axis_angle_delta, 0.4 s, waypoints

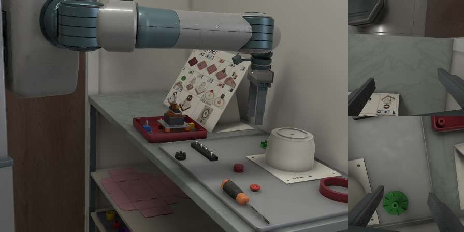R 737 -183 101, -1 0 -100, 51 86 0, 90. L 595 446 267, 0 0 -100, 0 100 0, 128. Base. Camera -430 -1273 554, 58 76 -28, 81 -59 5

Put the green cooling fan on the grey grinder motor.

right position: 3.7 -4.7 -3.4; rotation: -0.01 -0.01 1.00 19.1
left position: 0.0 0.0 0.0; rotation: 0.83 -0.55 0.01 0.1
base: 0.0 0.0 0.0
